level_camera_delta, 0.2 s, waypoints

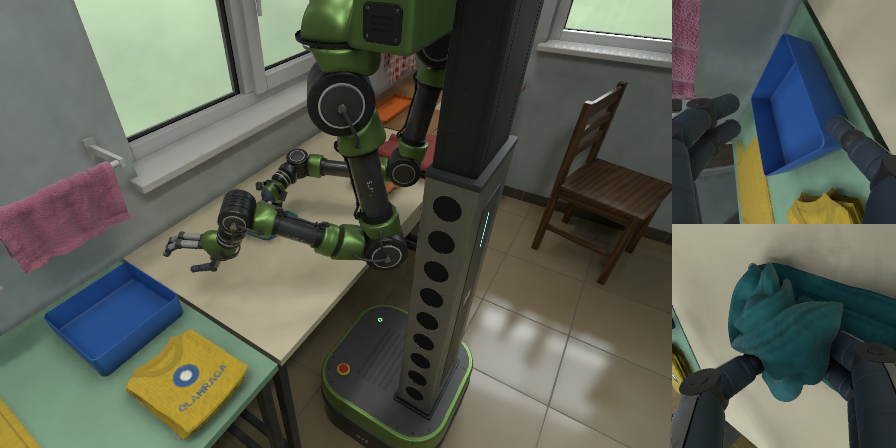R -256 799 1004, -36 80 -48, 48 60 64, 6, tips 0 -8 142, 12 15 145, -12 15 145. L -397 678 730, -89 44 8, 45 88 14, 70, tips 0 44 146, 12 -44 147, -12 -43 147. Base. Camera 979, -2 62 78, 100 3 0

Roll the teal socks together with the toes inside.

R500502502499501502494t500519490i500484493m500484493 L500500500500500500499t500500500i500500500m500500500 B500500500
